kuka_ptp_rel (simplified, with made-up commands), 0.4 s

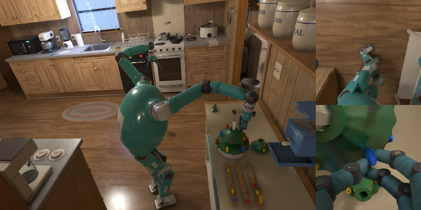R joints 123 16 107 80 77 100 50, 497 -443 156, -5 12 -99, 50 86 8, 0, tips 0 -5 143, 12 15 146, -12 -1 143. L joints 76 146 -54 111 -52 93 -32, 236 526 269, 0 0 -100, 89 -46 0, 126, tips 0 75 145, 12 -74 147, -12 -74 147. Torso joints 435. Base. Camera -233 -1244 1000, 21 82 -53, 94 -32 -12

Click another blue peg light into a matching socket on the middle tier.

R: PTP_REL {A1 2.28, A2 0.52, A3 0.19, A4 -0.05, A5 -2.20, A6 0.19, A7 0.17}
R: GRIP(3.9)
R: SET_thumb({thumb_x 0.0, thumb_y -15.8, thumb_z 5.5})
R: SET_index({index_x 0.0, index_y 16.0, index_z 3.9})
R: SET_middle({middle_x 0.0, middle_y 10.5, middle_z 3.1})
L: PTP_REL {A1 0.26, A2 0.33, A3 -0.40, A4 -0.03, A5 0.04, A6 -0.04, A7 -0.42}
